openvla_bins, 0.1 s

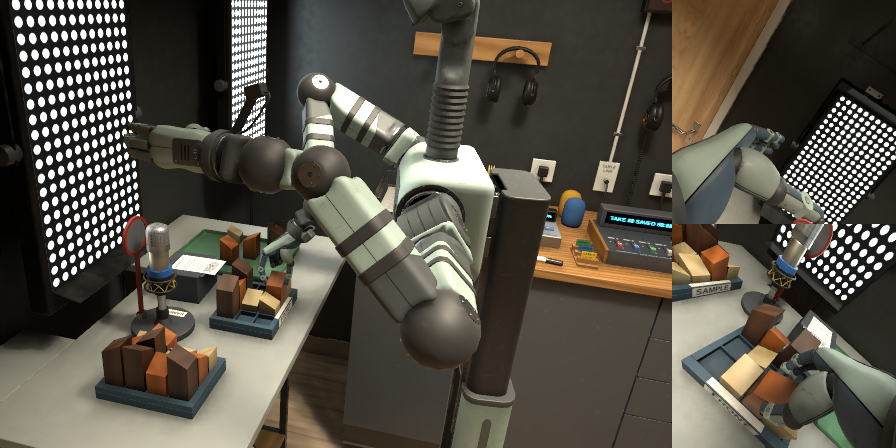R -139 130 1293, -1 98 18, -98 -5 19, 33, tips 13 16 104, 20 62 105, 6 62 105, -9 36 47. L -236 -131 785, -36 -30 88, 93 -5 37, 81, tips 13 10 103, 18 -89 104, 3 -89 105, -11 -90 102. Base. Camera 710, 7 -92 -38

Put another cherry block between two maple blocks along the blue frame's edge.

128 130 129 128 128 128 59 128 128 128 128 128 128 128 128 128 128 128 128 128 128 128 128 128 128 255 128 128 128 128 128 128 128 128 128 128 128 128 128 128 128
